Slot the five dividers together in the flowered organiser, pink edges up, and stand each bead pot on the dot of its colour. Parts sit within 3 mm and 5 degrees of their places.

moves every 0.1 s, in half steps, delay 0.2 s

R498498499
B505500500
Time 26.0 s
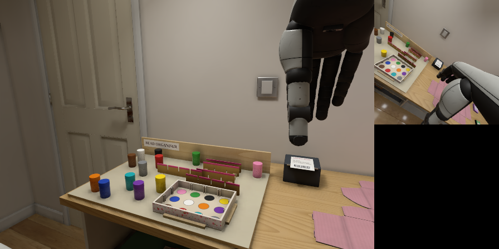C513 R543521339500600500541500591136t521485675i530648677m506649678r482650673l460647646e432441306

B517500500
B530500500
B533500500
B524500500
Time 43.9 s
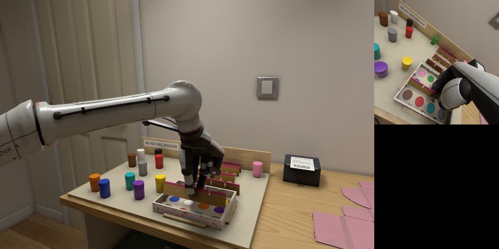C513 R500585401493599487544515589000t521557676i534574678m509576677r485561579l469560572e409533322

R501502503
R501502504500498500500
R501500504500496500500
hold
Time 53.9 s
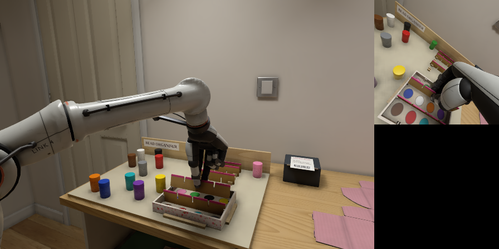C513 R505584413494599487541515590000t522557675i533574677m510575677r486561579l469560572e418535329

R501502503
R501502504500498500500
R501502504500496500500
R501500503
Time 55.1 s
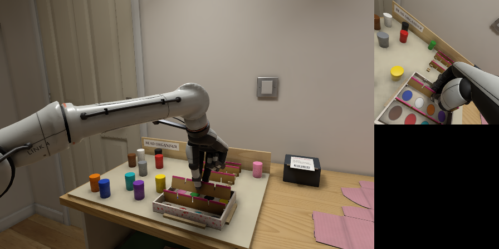C513 R505586413496600492543509590000t521557675i533574677m510575677r486561579l469560572e414534326

R493502483525498490500
R496504488515500493500
R498506495505500498500
R499508502497500501500
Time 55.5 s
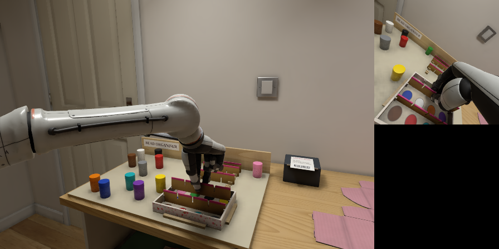C513 R504586411504599510541489590000t521557675i534574678m506575677r486561579l469560572e404533319

R499512502495500502500
R499512502
R500510500497500501500
R499510497
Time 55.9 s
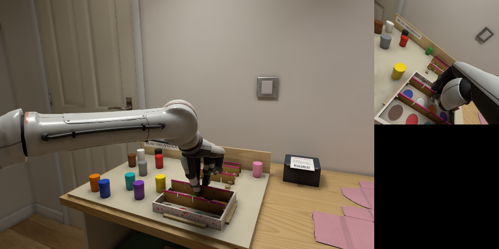C513 R504588411504599510541490591000t521557675i534574678m506574677r486561579l469560572e405533319

R498510499
R500508500
hold
hold
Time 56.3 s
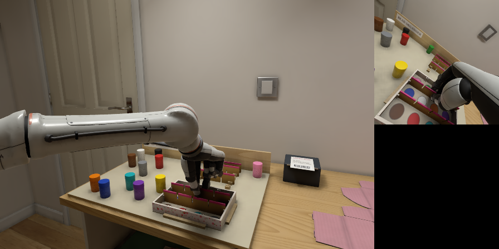C513 R504591411504600509541490591000t521557675i534574678m506574677r486561579l469560572e405533320

Rt502523491i497489495m501488494
Rt501508497i499496498m501496498
Rt500499500i500501500m499500500
Rt500499500i500501500m499501500
Rt500499500i500502500m499502500
Rt500498500i500502500m500502500
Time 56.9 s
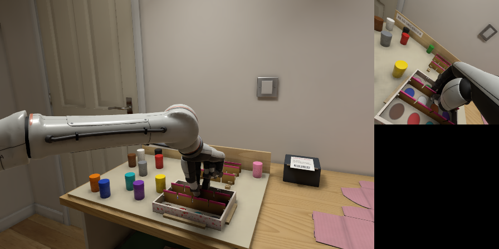C513 R504591411504600509541490591000t521555676i534576678m506576678r486561579l469560572e405533320

Rt500495500i500507500m500506500r500499502l500499502
Rt500494500m501506500r500500505
Rt500497500m502505500r500499506l500498505
Rt501499501r500495506l502497508
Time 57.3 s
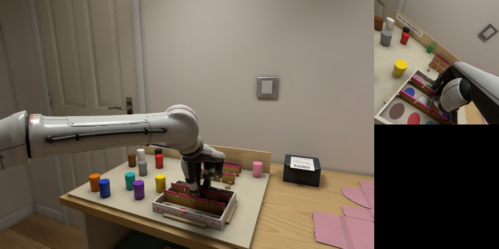C513 R504591411504600509541491591010t521550676i534582678m506581677r486560582l468559574e405533320

Rm502501500r500496506
Rr500499506l500501504
Rr500501505l500500503
Rr500500503
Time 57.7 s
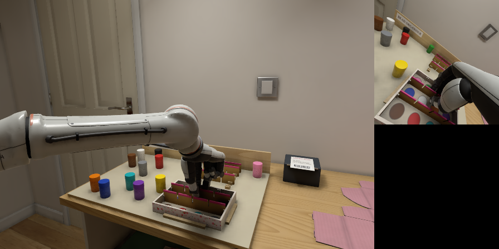C513 R504591411504600509541491591013t521549677i534583678m509584677r486557590l469556582e405533320

Rr500500502
Rl501499501
hold
hold
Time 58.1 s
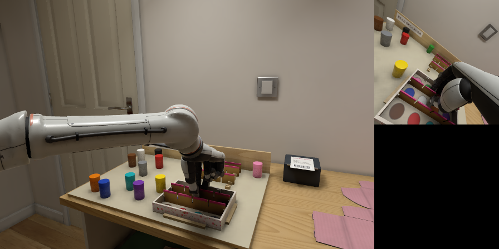C513 R504591411504600509541490591013t521549677i534583678m509584677r486557593l470556584e405533320

hold
hold
hold
hold
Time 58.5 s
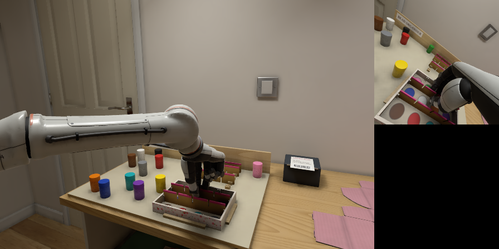C513 R504591411504600509541490591013t521549677i534583678m509584677r486557594l470555584e405533320

hold
hold
R499478497t500499500i500501500m500501500
R500458500
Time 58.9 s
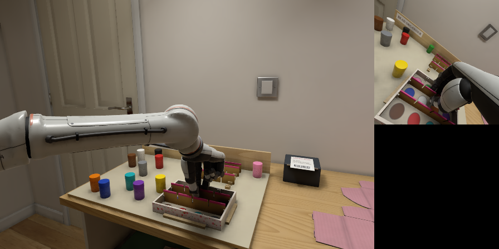C513 R504591411504600509541490591013t521549677i534583678m509584677r486557594l470555584e405533320

R506454513
R513466530
R524480553
R536492574
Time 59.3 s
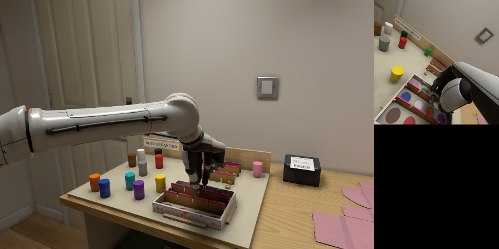C513 R506583415504600509541491591015t521548677i534584678m509585677r486557594l470555584e408533321

R540500586503500499500
R540500584
R537498581
R534500573
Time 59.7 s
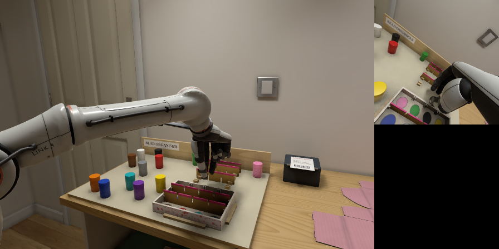C513 R514582432504600508541491591015t521548677i534584678m509585677r486557594l470555584e421536332

R526504558
R516508538
R509504518
hold
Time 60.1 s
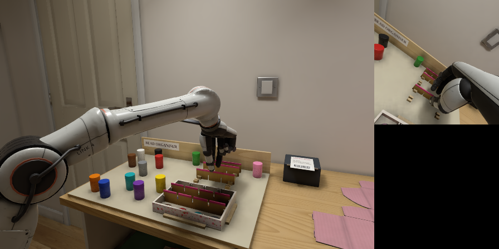C513 R520583445504600508541491591015t521548677i534584678m509585677r486557594l470555584e431541342

hold
hold
R499500497
hold
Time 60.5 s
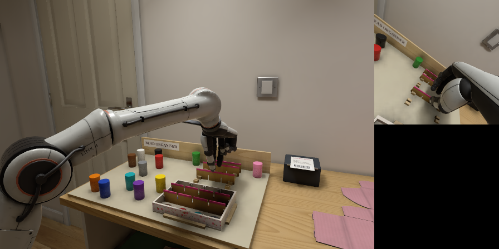C513 R520583446504599509541490591015t521548677i534584678m509585677r486557594l470555584e431541342

hold
hold
R499510497
R499524497
R501530498
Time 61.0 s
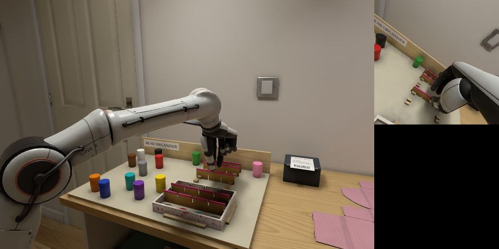C513 R520584445504599510541490591015t521548677i534584678m509585677r486557594l470555584e430541341

R498528499
R498524499
R498520499
R499510497
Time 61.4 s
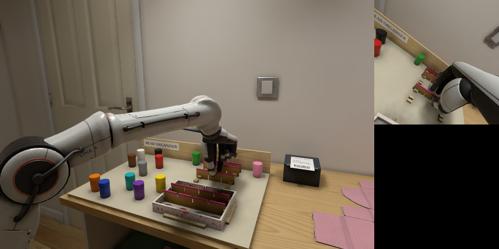C513 R520590445504599509541490591015t521548677i534584678m509585677r486557594l470555584e430540341

hold
hold
hold
Rt500503500i500498500m500498500
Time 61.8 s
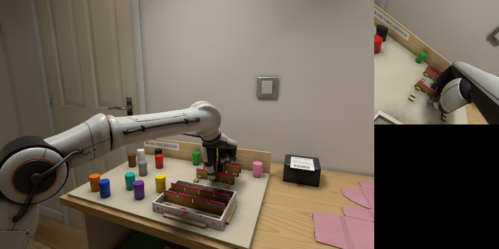C513 R520593445504599510541490591015t521548677i534584678m509585677r486557594l470555584e430540341

Rt500505500i500496500m500496500
Rt500505500i500496500
Rt500505500i500496500m500496500
Rt500505500i500496500m500496500
Rt500505500i500495500m500496500
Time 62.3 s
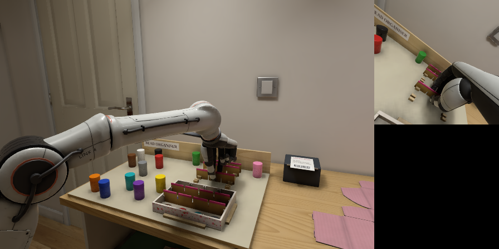C513 R520593445504599509541490591006t521553677i534581678m509581677r486557594l470555584e430540341

Rt500504500i500495500m500496500
Rt500501499i500499500m500501500
Rt501514495i498495497m500495497r500500498l500501498
Rt503526489i497489495m499489494r500500496l501500496
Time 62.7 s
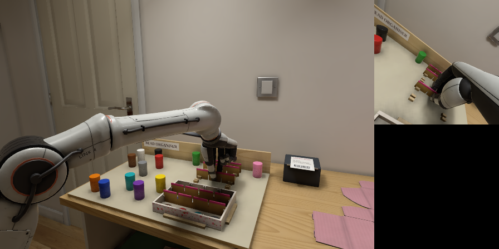C513 R520592445504599510541490591000t521556677i534577679m509577678r486557594l470555584e430540341

Rt504534485i496484493m499485492r500500496l501501496
Rr500500496l501501496
Rr500500496l501501496
Rr500501496
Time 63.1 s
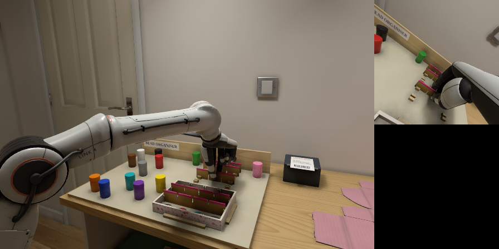C513 R520593445504599509541490591000t522559676i533576678m510577677r486557590l470556580e430540341

Rr500501496l500501497
Rr500501496l500501497
hold
R500496500r499501497l500501497
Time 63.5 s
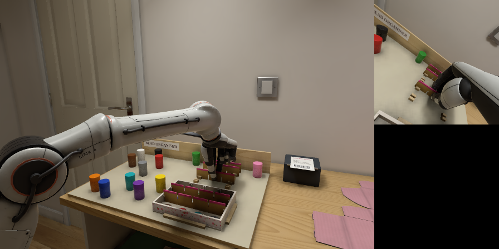C513 R520593445504599509541490591000t522559676i533576678m510576677r486558585l470558576e430540341

R499496502
Rr499502498
hold
hold
